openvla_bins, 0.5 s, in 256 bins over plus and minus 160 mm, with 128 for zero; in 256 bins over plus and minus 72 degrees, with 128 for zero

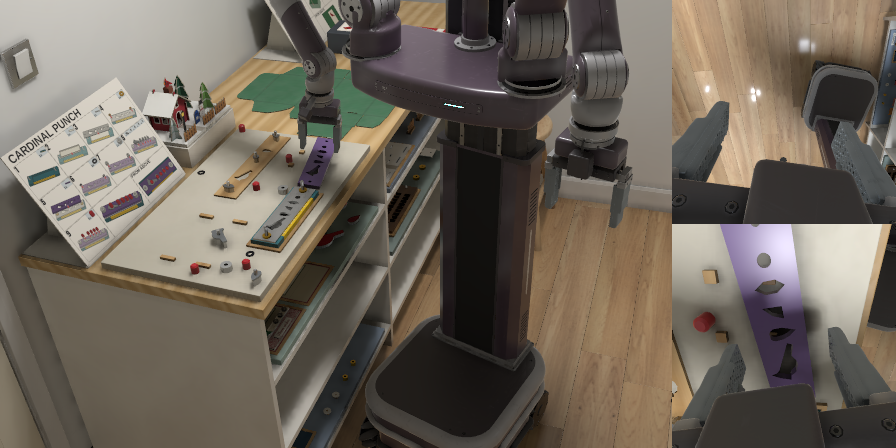R -40 -201 2010, 0 80 59, 98 12 -16, 76. L 387 -26 1241, 7 82 56, -80 -29 53, 94. Base. Camera 1048, -7 -82 -56

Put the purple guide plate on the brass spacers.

127 130 129 130 126 131 207 128 129 128 128 128 128 255 128 128 128
